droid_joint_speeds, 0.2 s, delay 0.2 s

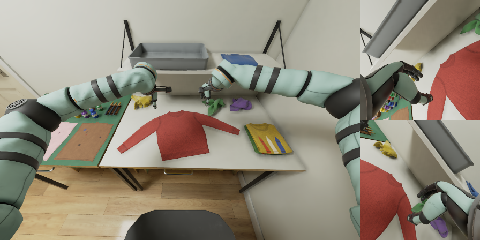R joints 93 53 -81 92 -133 71 -141, 600 -121 1039, 0 0 -100, 99 17 0, 46, tips 12 10 104, 18 68 106, 4 69 105. L joints 81 46 -62 96 84 -104 107, 580 120 1039, -1 0 -100, -99 -17 1, 46, tips 12 -10 104, 18 -68 106, 4 -69 105. Torso joints 274. Base. Head 0 41. Camera 127 0 1401, 68 0 -73, 0 -100 0

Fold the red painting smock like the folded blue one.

[0.16, 0.12, -0.02, 0.17, -0.01, 0.05, 0.08, 0.43, 0.000, 0.000, 0.000, 0.000, 0.000, 0.000, 0.000, 0.000, 0.000, 0.13, 0.10, 0.00, 0.16, 0.09, -0.10, 0.13, 0.43, 0.000, 0.000, 0.000, 0.000, 0.000, 0.000, 0.000, 0.000, 0.000, -0.102, 0.000, 0.000, 0.00, 0.00, 0.00]
